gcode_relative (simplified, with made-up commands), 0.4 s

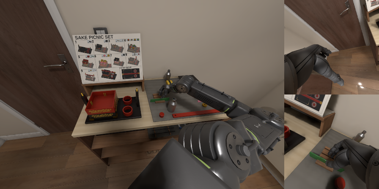R 371 -469 888, 20 28 -94, 82 -57 0, 16, tips 13 25 104, 19 53 105, 6 53 105, -8 34 55, -18 33 50. L 428 341 1163, 0 0 -100, -100 0 0, 81, tips 13 10 103, 18 -89 104, 3 -90 105, -11 -90 102, -24 -88 86. Base. Head -42 43. Camera 113 -56 1331, 54 -50 -68, -67 -74 0

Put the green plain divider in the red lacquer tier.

T1 G91 G1 X1.5 Y-0.9 Z-28.9 A0.0 B0.0 C0.0 S15.6
